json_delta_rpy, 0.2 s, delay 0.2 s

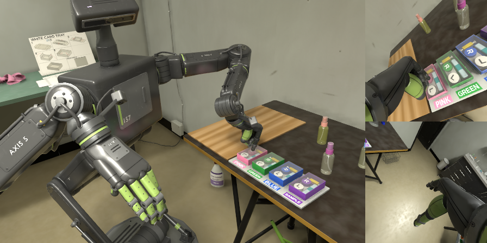R 381 -328 248, 0 0 -100, 100 0 0, 96, tips 15 -12 123, 21 106 124, 4 106 125, -13 107 122, -28 104 102. L 409 243 51, 0 0 -100, -42 -91 0, 0, tips 21 -45 81, 17 -51 125, 6 -43 74, -10 -40 66, -22 -38 60. Base. Camera 709 -627 620, -51 74 -44, 84 53 -8

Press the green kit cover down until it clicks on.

{"right": {"position": {"x": -0.4, "y": -0.2, "z": 0.1}}, "left": {"position": {"x": 25.2, "y": -11.1, "z": 3.5}, "index": {"index_x": 0.9, "index_y": 2.1, "index_z": -0.7}}}
